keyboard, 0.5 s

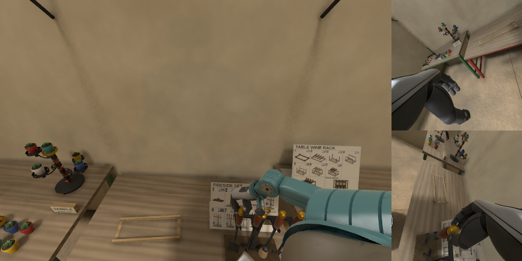R 186 630 377, 14 98 -14, -71 20 67, 19, tips 14 30 124, 22 64 125, 4 63 125. L -373 722 -299, 0 100 0, 65 0 -76, 49, tips 15 -15 124, 21 -79 126, 4 -79 125. Base. Head -41 33. Camera 1705, 0 54 84, 100 0 0

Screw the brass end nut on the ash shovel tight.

R> d2 w3 e57 x15
